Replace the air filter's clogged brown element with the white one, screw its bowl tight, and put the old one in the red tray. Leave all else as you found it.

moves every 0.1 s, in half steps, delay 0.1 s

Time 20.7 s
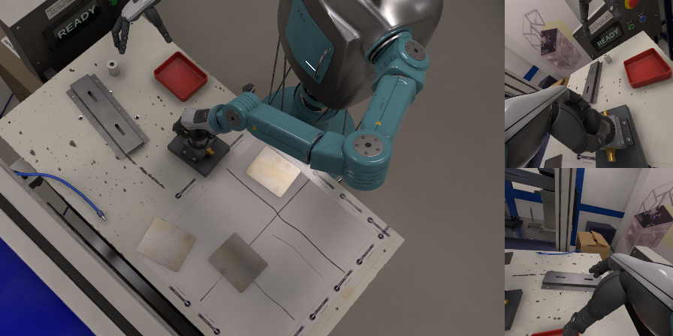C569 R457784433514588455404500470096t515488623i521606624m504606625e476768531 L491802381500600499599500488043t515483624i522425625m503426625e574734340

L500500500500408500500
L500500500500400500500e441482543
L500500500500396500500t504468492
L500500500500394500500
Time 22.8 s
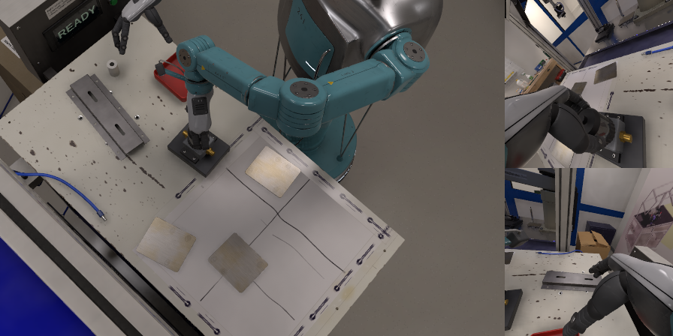C569 R457784432514588455404500470096t515488623i521606624m504606625e476768531 L491802381500600500485500599047t516485624i520422625m503424626e544734367

L500500500500574500500t500507500i500492500m501492500e537476461
L500500500500594500500i500491500m501490499
L502500499500602500500t500504500i500495500m501493499
L502500499502604499500i501500500m500498500e568494435
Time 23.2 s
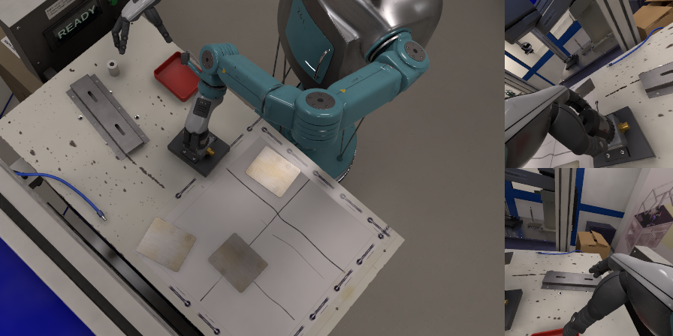C569 R457784433514588455404500470096t515488623i521606624m504606625e476768531 L491802381500600499542500591062t516491625i520414626m504415625e551730359

L500500500502604499500t499499500m500501500
L502500499500604500500e574506441
L502502499500602500500i500501500
L502500499502598499500e557512462
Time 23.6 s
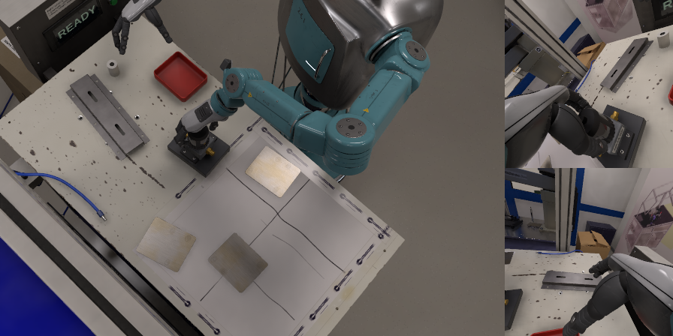C569 R457784432514588455404500470096t515488623i521606624m504606625e476768531 L491802382501600499593500535061t515491625i521415626m504415625e565730346

L501500497502586499500e540504477
L499500498503574501500
L497500499503568501500
L497500499503568501500e505546485
